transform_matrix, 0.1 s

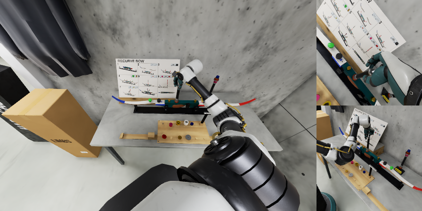R 495 -523 282, 0 0 -100, 97 -26 0, 29, tips 16 25 124, 24 69 126, 6 70 125, -10 40 66, -21 39 59. Base. Head -34 47. Camera 59 -51 756, 56 -38 -73, -57 -82 0
matrix: 0.261 0.965 0.002 0.495 0.965 -0.261 -0.003 -0.523 -0.002 0.002 -1.000 0.282; gripper: 0.029; thumb: 0.016 0.025 0.124; index: 0.024 0.069 0.126; middle: 0.006 0.070 0.125; ring: -0.010 0.040 0.066; little: -0.021 0.039 0.059
base: 0.000 0.000 0.000
head: -0.601 0.820

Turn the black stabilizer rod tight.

matrix: 0.254 0.967 0.005 0.485 0.967 -0.254 0.004 -0.543 0.005 0.004 -1.000 0.282; thumb: 0.016 0.025 0.125; index: 0.023 0.068 0.125; middle: 0.006 0.069 0.125; ring: -0.010 0.041 0.066
base: 0.000 0.000 0.001
